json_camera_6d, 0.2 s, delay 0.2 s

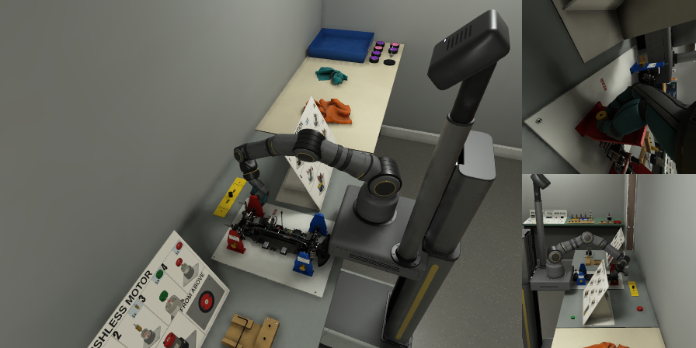R -18 122 1362, -28 88 38, 91 37 -18, 5, tips 13 27 104, 13 52 105, 5 37 60. Base. Camera 1066, -6 -73 -68
{"arm": {"position": [-0.018, 0.122, 1.362], "rotation": [0.298, -0.294, 0.908, 0.911, 0.371, -0.179], "gripper": 0.005, "thumb": [0.013, 0.027, 0.104], "index": [0.013, 0.052, 0.105], "middle": [0.005, 0.037, 0.060]}, "base": [0.000, 0.000, 0.000]}

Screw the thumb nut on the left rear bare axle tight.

{"arm": {"position": [-0.017, 0.123, 1.363], "rotation": [0.347, -0.279, 0.895, 0.921, 0.284, -0.269], "gripper": 0.005, "thumb": [0.012, 0.025, 0.104], "index": [0.013, 0.052, 0.105], "middle": [0.005, 0.037, 0.061]}, "base": [0.000, 0.000, 0.000]}
